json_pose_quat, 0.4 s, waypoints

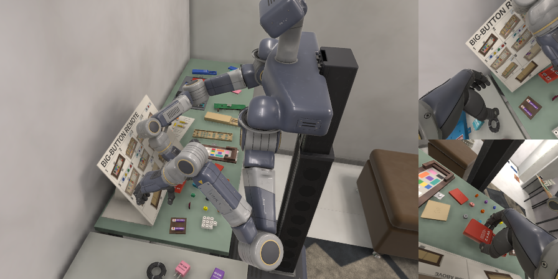R 379 100 71, 0 0 -100, -100 10 0, 37, tips 15 21 124, 24 72 126, 6 72 125, -10 43 56, -22 42 51. L 388 331 201, 0 0 -100, -99 10 0, 60, tips 15 -9 124, 21 -84 126, 4 -84 125, -12 -85 122, -28 -87 109. Base. Camera 145 884 915, 13 -76 -63, -98 -19 3
{"right": {"position": [0.379, 0.100, 0.071], "rotation": [0.000, -0.672, 0.741, -0.002], "gripper": 0.037, "thumb": [0.015, 0.021, 0.124], "index": [0.024, 0.072, 0.126], "middle": [0.006, 0.072, 0.125], "ring": [-0.010, 0.043, 0.056], "little": [-0.022, 0.042, 0.051]}, "left": {"position": [0.388, 0.331, 0.201], "rotation": [0.002, -0.669, 0.743, 0.000], "gripper": 0.060, "thumb": [0.015, -0.009, 0.124], "index": [0.021, -0.084, 0.126], "middle": [0.004, -0.084, 0.125], "ring": [-0.012, -0.085, 0.122], "little": [-0.028, -0.087, 0.109]}, "base": [0.000, 0.000, 0.000]}

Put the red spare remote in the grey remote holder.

{"right": {"position": [0.362, 0.024, 0.079], "rotation": [0.000, -0.493, 0.870, -0.002], "gripper": 0.022, "thumb": [0.017, 0.037, 0.121], "index": [0.023, 0.063, 0.123], "middle": [0.006, 0.064, 0.122], "little": [-0.021, 0.042, 0.051]}, "left": {"position": [0.389, 0.331, 0.202], "rotation": [0.003, -0.669, 0.743, 0.000]}}
